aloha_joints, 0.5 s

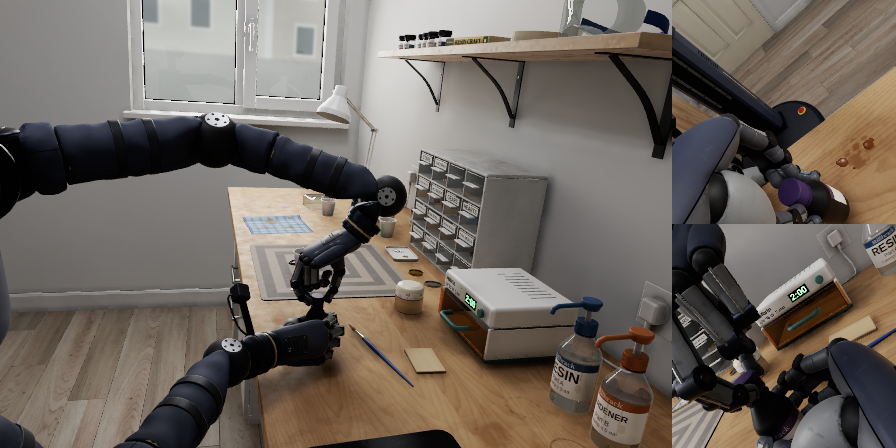R joints 32 -8 -63 72 -50 -32 150, 565 255 53, 37 91 -22, 93 -34 15, 32, tips 17 22 124, 23 69 126, 4 69 125, -12 64 122, -28 64 110. L joints 99 21 -123 47 129 -110 -161, 566 259 101, 0 0 -100, 100 -3 0, 21, tips 15 -29 124, 23 -65 125, 6 -65 125, -10 -40 65, -21 -39 59. Torso joints 612. Camera 370 -596 495, 24 93 -28, 97 -23 7
[1.721, 0.366, -2.144, 0.823, 2.245, -1.921, -2.817, 0.22, 0.015, -0.029, 0.124, 0.023, -0.065, 0.125, 0.006, -0.065, 0.125, -0.010, -0.040, 0.065, -0.021, -0.039, 0.059, 0.551, -0.141, -1.101, 1.264, -0.873, -0.561, 2.616, 0.33, 0.017, 0.022, 0.124, 0.023, 0.069, 0.126, 0.004, 0.069, 0.125, -0.012, 0.064, 0.122, -0.028, 0.064, 0.110, 0.612]

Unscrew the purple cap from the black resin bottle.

[1.720, 0.364, -2.144, 0.817, 2.244, -1.924, -2.820, 0.21, 0.015, -0.026, 0.124, 0.023, -0.060, 0.126, 0.006, -0.062, 0.125, -0.010, -0.040, 0.066, -0.021, -0.039, 0.060, 0.551, -0.142, -1.101, 1.255, -0.870, -0.561, 2.618, 0.17, 0.017, 0.061, 0.109, 0.021, 0.045, 0.118, 0.004, 0.057, 0.121, -0.012, 0.059, 0.120, -0.028, 0.064, 0.110, 0.612]
